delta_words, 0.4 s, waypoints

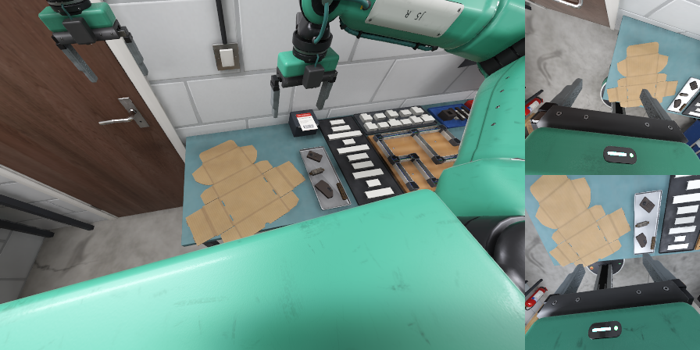R 90 285 372, 0 100 0, 97 0 26, 110. L -360 241 447, 0 100 0, 97 0 26, 110. Base. Head -15 58. Camera 668, 0 85 52, 100 0 0

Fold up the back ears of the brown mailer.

R right 3 up 2 near 3 tipaway 0 L right 3 up 3 near 4 tipaway 0 B451441550
